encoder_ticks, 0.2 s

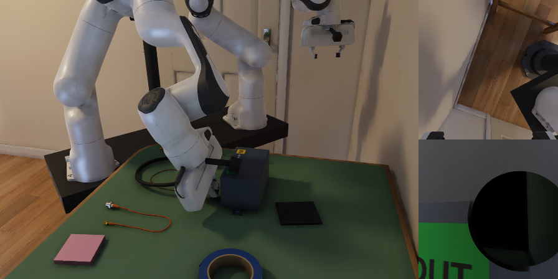R joints -108 -30 121 128 77 48 102, 591 -184 22, 13 43 -90, 62 -74 -26, 0. L joints -71 -55 27 161 32 73 86, 301 536 206, 14 -8 -99, -49 -87 0, 80. Camera 1194 -554 495, -77 47 -43, 53 84 -4
822,1702,3427,3504,2924,2589,3208,0,1240,1425,2351,3878,2414,2876,3023,80

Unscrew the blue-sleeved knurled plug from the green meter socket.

823,1702,3427,3505,2924,2589,3208,27,1240,1425,2351,3878,2414,2876,3023,80
